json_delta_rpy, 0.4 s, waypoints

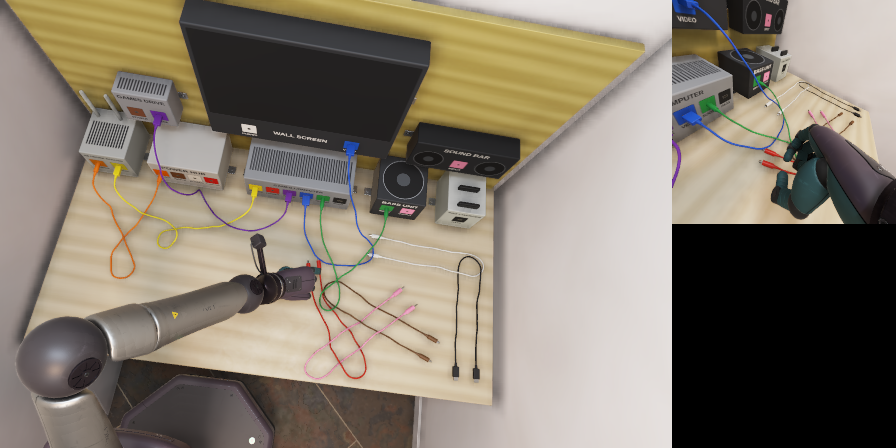R 546 -258 85, 33 6 -94, 18 -98 0, 6, tips 18 32 106, 18 62 107, 7 44 74, -10 40 66, -21 39 59. Base. Camera 310 -265 1158, 33 -6 -94, 12 -99 11

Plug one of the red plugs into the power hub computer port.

{"arm": {"position": {"x": -9.4, "y": -37.5, "z": -49.8}, "rotation": {"roll": -0.8, "pitch": 5.3, "yaw": 4.6}, "grip": 0.06, "thumb": {"thumb_x": -0.2, "thumb_y": -0.2, "thumb_z": 0.3}, "index": {"index_x": -0.6, "index_y": -0.4, "index_z": 0.4}, "middle": {"middle_x": 0.0, "middle_y": 0.0, "middle_z": 0.7}, "ring": {"ring_x": 0.0, "ring_y": -0.1, "ring_z": 0.7}, "little": {"little_x": -0.2, "little_y": -0.2, "little_z": 0.6}}, "base": {"forward": 0.1, "left": 0.0, "turn_left": 0.0}}
